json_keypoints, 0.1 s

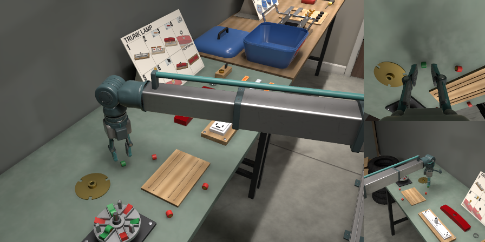R 972 -32 49, 0 0 -100, -75 -66 0, 32. Base. Camera 607 626 721, 20 -78 -60, -97 -25 0
{"arm": {"points": [972.2, -32.2, 168.8, 991.3, -14.5, 48.8, 952.2, -48.9, 48.8]}, "base": [0.0, 0.0, 0.000]}

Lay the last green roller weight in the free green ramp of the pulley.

{"arm": {"points": [972.6, -32.1, 161.8, 991.8, -14.4, 41.8, 952.7, -48.8, 41.8]}, "base": [0.0, -0.1, 0.000]}
